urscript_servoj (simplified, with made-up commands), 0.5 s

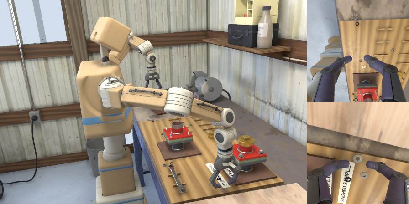R joints 95 46 -127 69 -59 15 -74, 430 -465 39, 0 0 -100, -99 -17 -1, 35, tips 0 -26 130, 0 25 131. L joints 135 46 -120 132 -73 25 -8, 300 295 242, 0 0 -100, 100 0 0, 27, tips 0 22 146, 0 -21 147. Torso joints 583. Base. Camera -5 -1338 740, 17 93 -32, 98 -20 -7
right: servoj([1.6549, 0.8066, -2.2135, 1.1984, -1.0237, 0.2535, -1.2920])
right: rq_move(185)
right: set_thumb([0.000, -0.026, 0.130])
right: set_index([0.000, 0.025, 0.131])
left: servoj([2.3646, 0.7960, -2.0928, 2.2997, -1.2722, 0.4350, -0.1409])
left: rq_move(200)
left: set_thumb([0.000, 0.022, 0.146])
left: set_index([0.000, -0.021, 0.147])
set_torso([0.583])
set_base([0.000, 0.000, 0.0000])

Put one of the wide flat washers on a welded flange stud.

right: servoj([1.6237, 0.7877, -2.2122, 1.1806, -1.0066, 0.2446, -1.2835])
left: rq_move(201)
left: set_index([0.000, -0.022, 0.146])
set_base([0.000, 0.000, -0.0003])
